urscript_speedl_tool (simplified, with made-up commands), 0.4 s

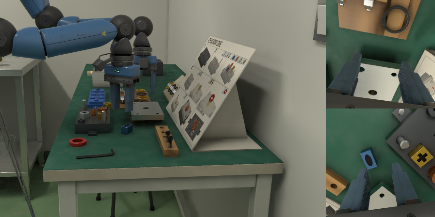R -112 285 1079, 0 100 1, -88 0 47, 36. L -65 290 1314, 3 98 -20, 99 0 14, 59. Base. Camera 361, 1 26 97, 100 -2 0

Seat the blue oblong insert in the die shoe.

right: speedl(in_tool([0.019, -0.046, 0.043, 0.00, 0.00, -0.36]), a=5)
right: rq_move(157)
left: speedl(in_tool([0.000, 0.000, 0.000, 0.00, 0.00, 0.00]), a=5)
left: rq_move(95)
set_base([0.000, 0.000, 0.000])
